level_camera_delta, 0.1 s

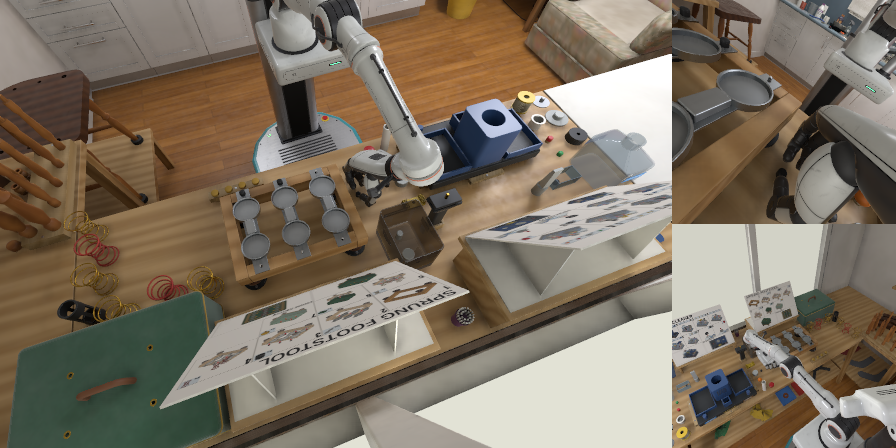R 50 788 513, -14 99 -6, -56 -2 83, 13, tips 24 42 155, 25 91 157, 9 62 105, -14 57 94, -30 56 84. Base. Camera 798, -2 89 46, 100 2 0

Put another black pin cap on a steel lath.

R501506500500499498500t501500500i500500500m500500500r500500500l500500500
